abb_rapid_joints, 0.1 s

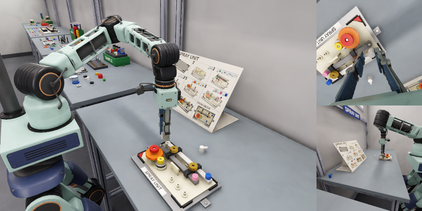R joints -28 71 -93 122 72 82 106, 360 -220 96, 0 0 -100, 33 94 0, 29. Torso joints 380. Base. Camera 15 -713 525, 48 74 -47, 84 -55 -1
MoveAbsJ [-27.9,71.1,-92.6,121.6,72.3,82.3,106.5], vmax, fine, tool0;
g_MoveTo 29.3;
Set_torso [379.9];
Set_base [0.0,0.0,0.0];

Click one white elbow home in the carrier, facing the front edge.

MoveAbsJ [-21.5,72.9,-93.1,120.7,73.7,83.5,121.3], vmax, fine, tool0;
g_MoveTo 0.0;
